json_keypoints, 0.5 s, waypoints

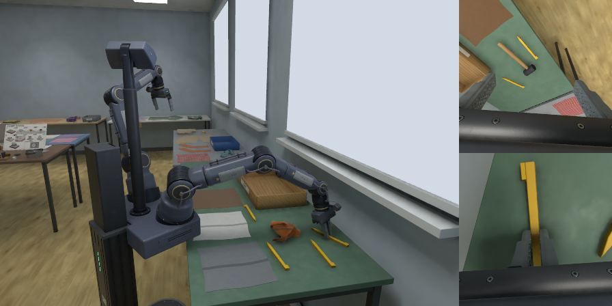R 584 -577 18, 9 -26 -96, -99 10 -12, 11. L 363 419 530, 26 8 -96, -30 95 0, 110. Base. Camera -511 -1096 688, 66 71 -25, 73 -68 0
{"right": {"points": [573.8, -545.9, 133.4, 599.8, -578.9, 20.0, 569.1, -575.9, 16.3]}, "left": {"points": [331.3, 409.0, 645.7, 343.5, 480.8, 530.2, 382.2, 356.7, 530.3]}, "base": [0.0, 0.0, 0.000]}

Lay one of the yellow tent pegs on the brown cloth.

{"right": {"points": [552.4, -496.6, 209.4, 570.7, -528.7, 94.8, 550.8, -526.1, 92.7]}, "left": {"points": [331.0, 408.9, 645.8, 343.2, 480.6, 530.3, 381.9, 356.5, 530.5]}, "base": [0.1, 0.0, 0.000]}
